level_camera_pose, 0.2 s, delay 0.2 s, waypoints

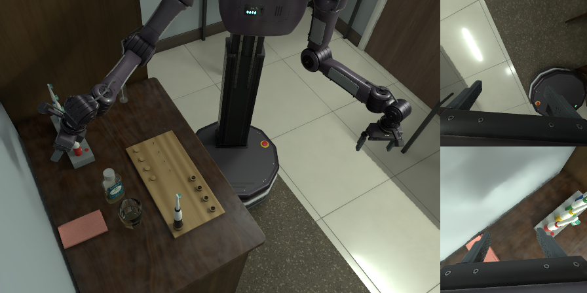R -421 992 706, -50 87 3, 6 0 100, 80. L 661 1149 870, 0 100 0, -100 0 -4, 110. Base. Camera 1256, 6 80 59, 100 -7 0
R395748427450587503506500600080 L665787467500600500400500496110 B500500500

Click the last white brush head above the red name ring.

done
